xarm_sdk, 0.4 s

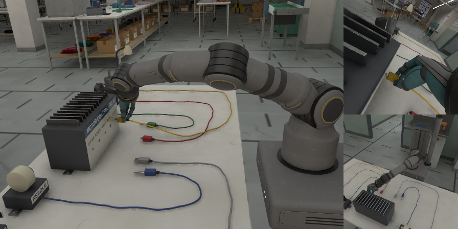R 603 -169 60, 30 -5 -95, -14 -99 0, 9, tips 10 27 104, 18 51 106, 3 47 104. Base. Camera 296 739 477, 15 -90 -40, -99 -14 -4
arm.set_servo_cartesian([603.4, -169.2, 60.1, 179.8, -17.8, -8.0])
arm.set_gripper_position(94)
arm.move_thumb(10.4, 27.5, 104.2)
arm.move_index(17.6, 50.9, 106.2)
arm.move_middle(3.5, 47.1, 103.6)
base.move(0.0, 0.0, 0.0)

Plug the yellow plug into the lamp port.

arm.set_servo_cartesian([610.6, -165.8, 62.5, 179.9, -18.3, -7.7])
arm.set_gripper_position(0)
arm.move_thumb(15.4, 50.0, 95.7)
arm.move_index(16.6, 32.9, 99.2)
arm.move_middle(3.4, 41.1, 101.6)
base.move(0.1, 0.0, 0.0)
